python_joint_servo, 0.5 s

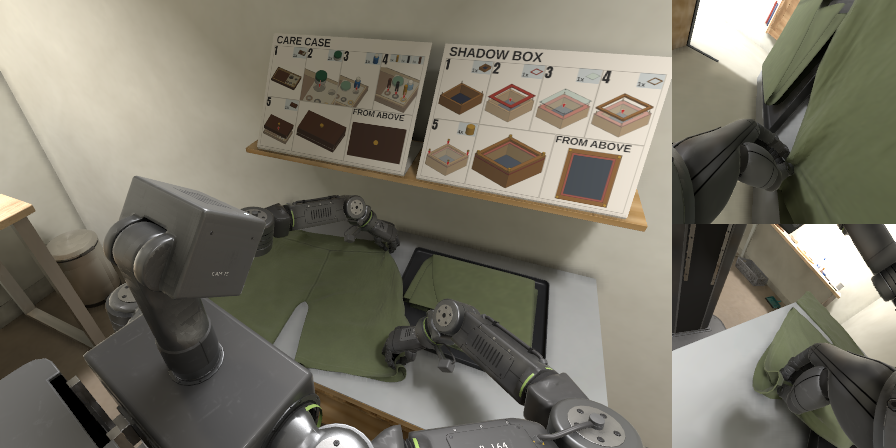R joints 90 52 -107 111 119 -54 -66, 404 -120 13, 0 0 -100, -35 94 0, 0, tips 12 43 100, 19 49 105, 4 51 105, -11 46 103, -24 46 92. L joints 83 16 -98 38 119 -42 -63, 724 110 13, 27 7 -96, -41 91 -5, 0, tips 13 -38 102, 18 -50 105, 4 -49 105, -11 -44 103, -23 -45 92. Torso joints 619. Base. Camera -55 -328 782, 62 50 -60, 61 -79 -3
right.servo_j([1.571, 0.905, -1.860, 1.935, 2.074, -0.945, -1.159])
right.gripper.move(0.000)
right.move_thumb(0.012, 0.043, 0.100)
right.move_index(0.019, 0.049, 0.105)
right.move_middle(0.004, 0.051, 0.105)
right.move_ring(-0.011, 0.046, 0.103)
right.move_little(-0.024, 0.046, 0.092)
left.servo_j([1.446, 0.287, -1.703, 0.657, 2.086, -0.737, -1.106])
left.gripper.move(0.000)
left.move_thumb(0.013, -0.038, 0.102)
left.move_index(0.018, -0.050, 0.105)
left.move_middle(0.004, -0.049, 0.105)
left.move_ring(-0.011, -0.044, 0.103)
left.move_little(-0.023, -0.045, 0.092)
torso.move(0.619)
base.move(0.000, 0.000, 0.000)

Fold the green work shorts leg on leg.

right.servo_j([1.645, 0.927, -1.815, 1.985, 2.104, -0.998, -1.072])
right.move_thumb(0.018, 0.071, 0.078)
right.move_index(0.016, 0.026, 0.093)
right.move_middle(0.004, 0.037, 0.099)
right.move_ring(-0.011, 0.045, 0.102)
right.move_little(-0.023, 0.047, 0.092)
left.servo_j([1.541, 0.389, -1.821, 0.894, 2.035, -0.607, -0.968])
left.move_thumb(0.018, -0.065, 0.086)
left.move_index(0.017, -0.031, 0.097)
left.move_middle(0.004, -0.039, 0.101)
left.move_little(-0.023, -0.046, 0.092)
torso.move(0.617)
